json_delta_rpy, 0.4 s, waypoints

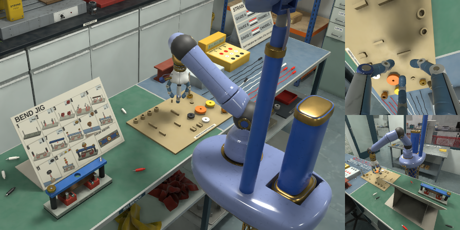R 523 -169 106, 0 0 -100, 66 -75 0, 40, tips 0 -29 146, 24 14 146, -24 14 146. Base. Camera -542 1180 1218, 51 -63 -58, -75 -66 5

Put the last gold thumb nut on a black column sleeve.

{"arm": {"position": {"x": 22.4, "y": -160.0, "z": -45.0}, "rotation": {"roll": -0.4, "pitch": 0.2, "yaw": 13.6}, "thumb": {"thumb_x": 0.0, "thumb_y": 0.0, "thumb_z": -0.1}, "index": {"index_x": 0.4, "index_y": -0.2, "index_z": 0.0}, "middle": {"middle_x": -0.1, "middle_y": 0.0, "middle_z": 0.0}}, "base": {"forward": 0.0, "left": -0.1, "turn_left": 0.0}}
